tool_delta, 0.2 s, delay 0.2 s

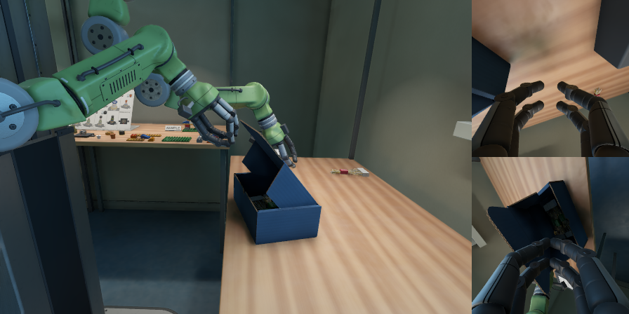R -12 140 605, 64 76 12, -76 59 28, 0, tips 19 -6 147, 18 7 147, -18 5 147, -18 -8 147. L 187 276 814, 50 87 1, 36 -22 91, 20, tips 18 18 147, 18 -18 147, -18 -18 147, -18 18 147. Base. Camera 367, 1 30 95, 100 -2 0

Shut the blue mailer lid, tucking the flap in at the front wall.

R493465478494500465500t500504498i500494497m500495497r500505498 L469478483517505532500i500500500m500499500r500500500 B500500500
